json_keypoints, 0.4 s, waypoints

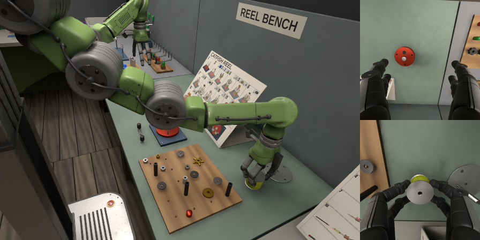R 600 -393 42, 0 0 -100, 100 5 0, 38, tips 19 -26 146, 18 28 146, -18 27 146, -18 -27 146. L 445 372 199, 0 0 -100, -1 100 0, 126, tips 18 74 147, 18 -74 147, -18 -74 147, -18 74 147. Base. Camera 140 -701 588, 38 73 -57, 90 -42 6
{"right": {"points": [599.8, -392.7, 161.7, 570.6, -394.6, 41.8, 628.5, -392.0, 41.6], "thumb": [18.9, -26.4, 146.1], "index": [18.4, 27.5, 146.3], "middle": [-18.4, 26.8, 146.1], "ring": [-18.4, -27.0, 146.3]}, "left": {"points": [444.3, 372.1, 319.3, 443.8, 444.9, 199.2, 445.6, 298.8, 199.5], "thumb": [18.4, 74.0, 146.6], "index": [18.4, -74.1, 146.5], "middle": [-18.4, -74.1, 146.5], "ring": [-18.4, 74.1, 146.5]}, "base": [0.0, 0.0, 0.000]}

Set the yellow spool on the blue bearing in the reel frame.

{"right": {"points": [599.4, -393.1, 172.1, 577.8, -394.7, 52.1, 620.6, -392.7, 52.1], "thumb": [18.4, -15.4, 142.9], "index": [18.4, 9.4, 141.3], "middle": [-18.4, 10.8, 141.3], "ring": [-18.4, -10.0, 141.5]}, "left": {"points": [444.1, 372.3, 319.3, 443.7, 445.1, 199.2, 445.4, 299.0, 199.5]}, "base": [-0.2, 0.0, 0.000]}
